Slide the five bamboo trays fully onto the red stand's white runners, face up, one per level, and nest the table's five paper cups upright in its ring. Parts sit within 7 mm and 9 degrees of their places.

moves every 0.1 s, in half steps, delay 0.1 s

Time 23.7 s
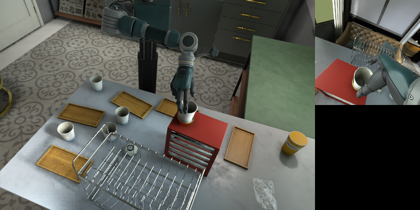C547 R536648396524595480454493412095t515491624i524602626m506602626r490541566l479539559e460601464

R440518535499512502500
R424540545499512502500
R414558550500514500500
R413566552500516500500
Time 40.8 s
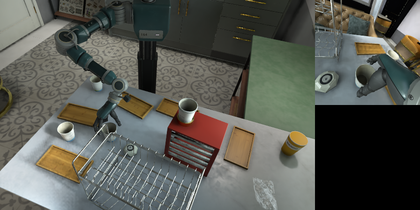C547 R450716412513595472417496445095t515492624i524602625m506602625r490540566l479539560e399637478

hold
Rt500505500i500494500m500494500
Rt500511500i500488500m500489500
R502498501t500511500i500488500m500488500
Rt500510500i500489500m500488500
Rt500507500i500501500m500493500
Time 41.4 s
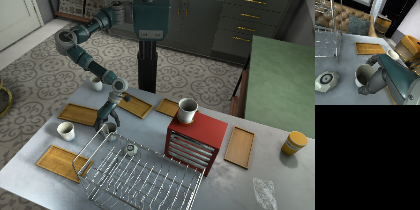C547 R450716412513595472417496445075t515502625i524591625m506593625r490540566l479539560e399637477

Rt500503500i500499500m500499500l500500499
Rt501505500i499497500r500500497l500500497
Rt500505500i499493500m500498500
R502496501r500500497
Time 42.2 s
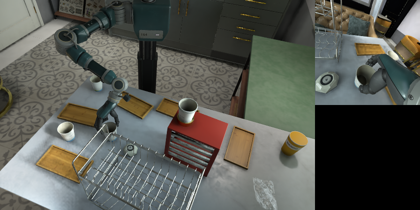C547 R450714412513595472417495445066t515506624i524588625m506587625r490540561l479540556e399637478

R500450503
R502446501
R504452501r499501499l500501499
R503468503
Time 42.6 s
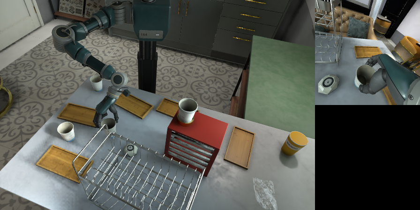C547 R450706412514595472417496445065t515507624i524587625m506586625r491541559l479540554e397633479

hold
Rt500507500i500494500m500497499r500501499
hold
hold
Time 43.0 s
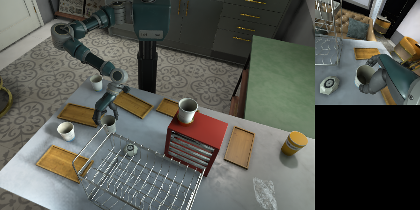C547 R450702412513595472417496445064t515508624i524587625m506586625r490542558l478541553e396631479

R517484499
R532466496500498503500
R553442491500496503500
R567428487499494504500e542460470
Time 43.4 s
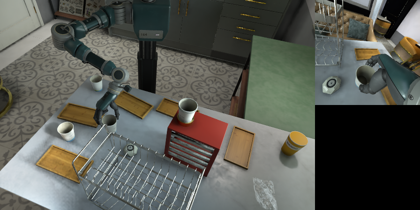C547 R452699411513595472417495444062t515508624i524586625m506585625r490542558l478541553e398630478

R577414485499492504500e549452468
R578410486499492504500e553454469
R578408486499492504500e553460472
R578408486499492504500
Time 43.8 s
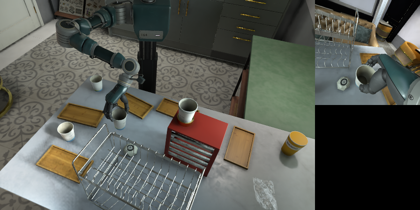C547 R466684408512595472420493440062t515508624i524585625m506585625r490542558l478541553e407622471

R577406487500490503500
R577406487500490503500
R574404488500490500500
R573404486500490500500t501507500i499494500m500497500
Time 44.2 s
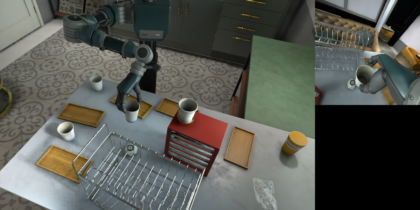C547 R481665405511596473424491435061t515509624i524585625m506584625r490542558l478541553e419613467

R571404488502488501500
R573406489503486500500
R579408489503486500500
R583410487501486498500
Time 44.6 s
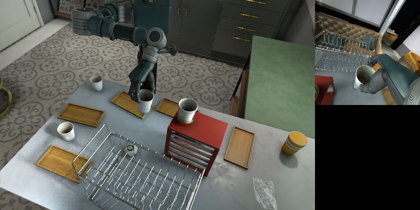C547 R496647402513596476430492429060t515509624i524585625m506583625r490542558l478541553e430604465

R588418487501484498500
R594426486501484498500
R601438484501482498500
R605452483501480498500
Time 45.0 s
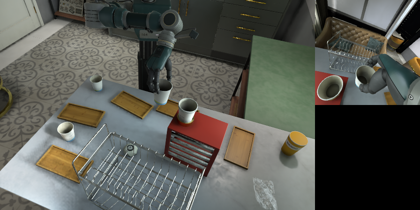C547 R513630399517596479437494422060t515509624i524584625m506583625r490542558l478541553e446597465

R601474484501478498500
R588494487501478498500
R560516491500482497500
R532526496498486499500
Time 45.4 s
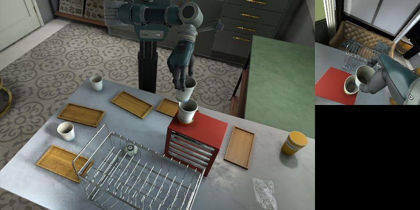C547 R533624395520597484449496414059t515509624i524584625m506583625r490542558l478541553e464596466

R510520501498492499500
R502508501
hold
hold
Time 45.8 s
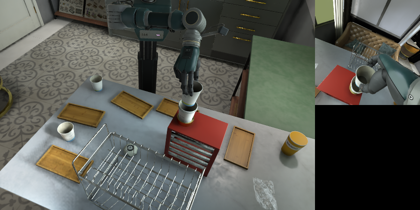C547 R537628394522596485455496411059t515509624i524584625m506583625r490542558l478541553e465598466

hold
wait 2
R499500504
hold
R499500504
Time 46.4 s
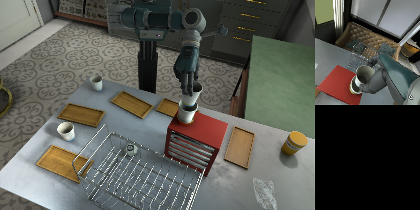C547 R537628394522596485455496411059t515510624i523584625m506583625r490542558l478541553e465598466

hold
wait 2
R502508504498498499500
R505518507495498496500
R503528505495498496500
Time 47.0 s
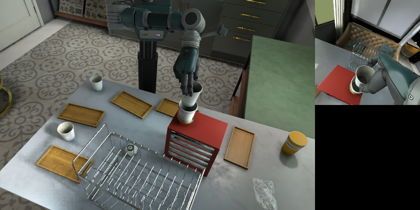C547 R537629395523596484456496411059t515510624i523584625m506583625r490542558l478541553e464598465

R502532504
R502542504
R502552504
R500560503
